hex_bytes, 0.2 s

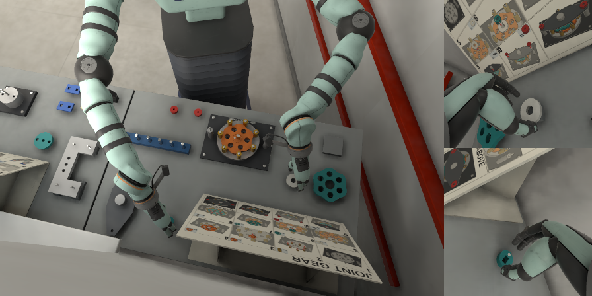R -183 893 122, 0 100 0, 46 0 -89, 37, tips 12 14 104, 20 64 106, 5 64 105. L 191 884 241, 0 100 0, -31 0 95, 33, tips 12 -7 104, 13 -71 105, 5 -36 63. Base. Camera 924, -3 93 36, 100 3 0

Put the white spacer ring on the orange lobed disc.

8008008008008008008AB80080080080080080080080080080B80683080080080096B800800800800800800800800800800800800
